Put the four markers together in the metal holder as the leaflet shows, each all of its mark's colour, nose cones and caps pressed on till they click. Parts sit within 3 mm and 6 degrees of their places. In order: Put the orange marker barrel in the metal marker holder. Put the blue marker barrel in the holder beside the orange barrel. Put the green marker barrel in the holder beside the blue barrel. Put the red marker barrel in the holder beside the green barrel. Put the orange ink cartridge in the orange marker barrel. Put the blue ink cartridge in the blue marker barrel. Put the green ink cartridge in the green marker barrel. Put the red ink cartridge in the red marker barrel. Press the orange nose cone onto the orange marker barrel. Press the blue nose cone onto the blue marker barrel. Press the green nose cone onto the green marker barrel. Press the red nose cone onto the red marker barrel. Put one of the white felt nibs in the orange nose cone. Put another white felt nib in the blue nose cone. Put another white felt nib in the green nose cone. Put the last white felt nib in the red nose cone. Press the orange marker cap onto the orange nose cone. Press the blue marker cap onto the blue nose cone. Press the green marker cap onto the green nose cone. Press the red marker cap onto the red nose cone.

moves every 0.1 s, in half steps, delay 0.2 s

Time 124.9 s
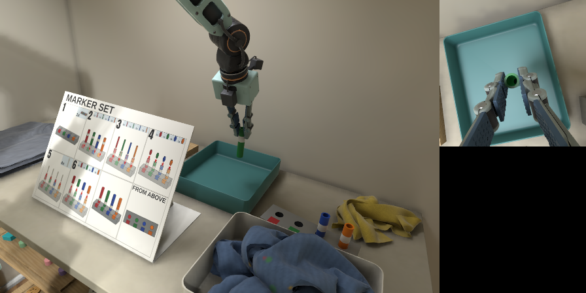C526 R523575428522590538588500452018e450465354

R560514413500508500500
R561514415500508500500
R560516413500508498500
R558520413500508498500
R558524413500508500500
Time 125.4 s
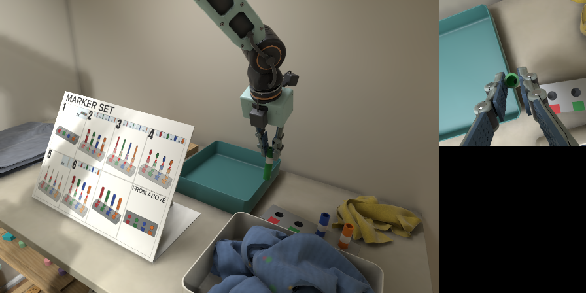C526 R540578404525590537584499445018e458467343

R553526420500508500500
R547530429500508500500
R532530448500508498500
R517528471
R508520487
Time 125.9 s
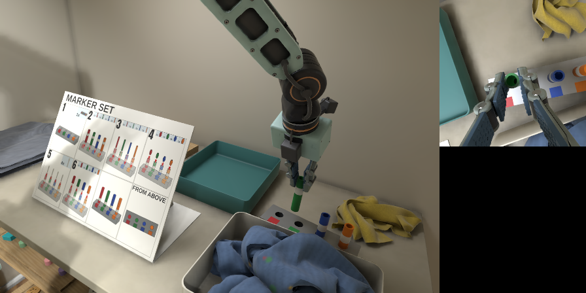C526 R553586384527590535579500439018e466472334

hold
hold
hold
R500508500
R500516498
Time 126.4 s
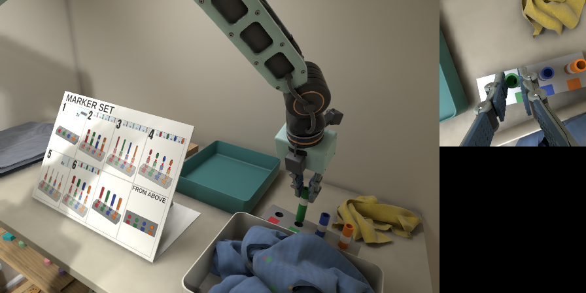C526 R554588382528590535579499439018e468473333

R500520500
R502522500500500498500
R502530500
R500536500
R502532500
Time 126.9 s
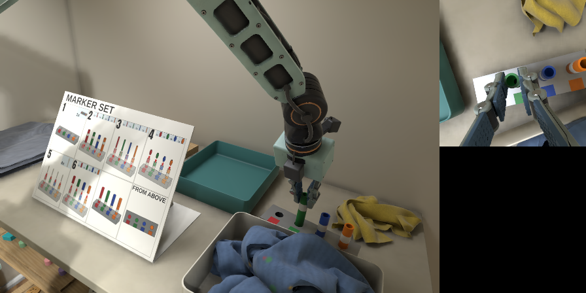C526 R554594382528589534579498439018e470476333

R500524500
R500512500
hold
hold
R500500500500500500521
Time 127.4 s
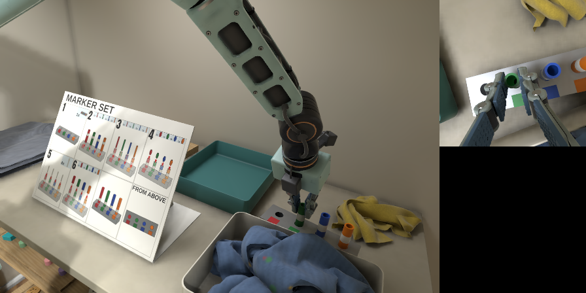C526 R554600382529589534579498439018e472479333

hold
hold
hold
hold
hold
R500498500
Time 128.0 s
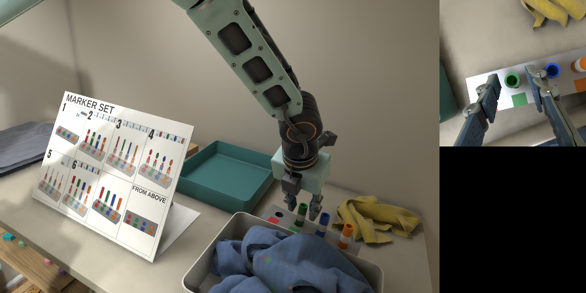C526 R554600382529589534579498439040e472479333

R500488500
R500476500
R500454500
R495438507500498500500
R478446536500496502500
R459464568500494502500
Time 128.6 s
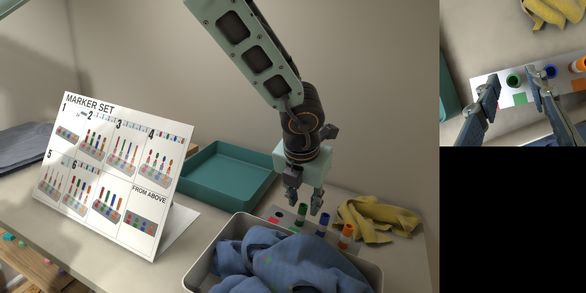C526 R554592382529589535579498439040e468474333

R447482586498492500500
R442488591500492500500
R442494589500494500500
R444498587500494500500
R442498587500492500500
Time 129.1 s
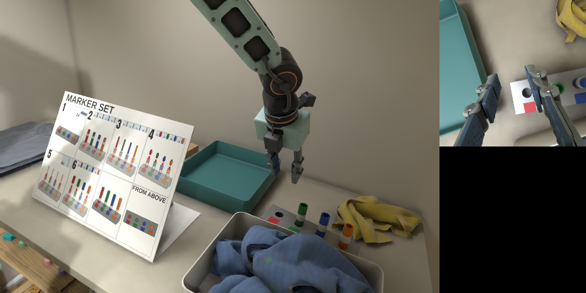C526 R542585402526589536583499444040e460469344

R439498585500492500500
R439500585500492502500
R435502586500492502500
R437502584500494500500
R435502584500494500500
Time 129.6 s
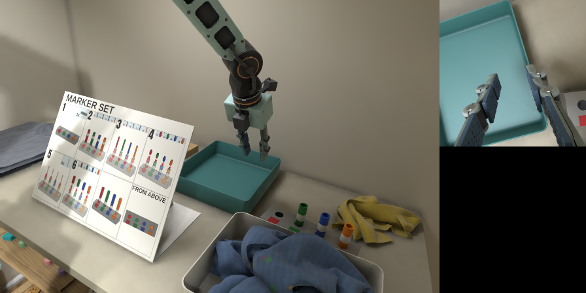C526 R525584426523590538587499450040e453469356

R435502582500492500500
R434504580500492500500
R432504578500492500500e460512549
R430504579500494500500
R430504579500494500500
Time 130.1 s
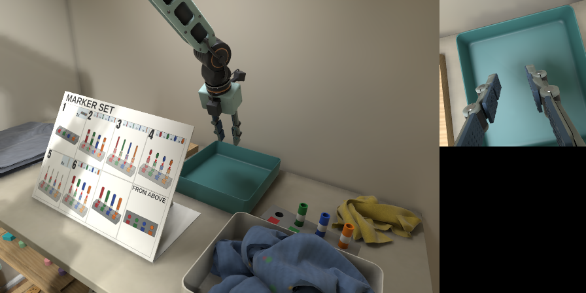C526 R509585446521590539589499455040e446471367

R430504577500492500500
R430506577500492500500
R426506577502492500500
R425506575502492500500
R425506573500492500500
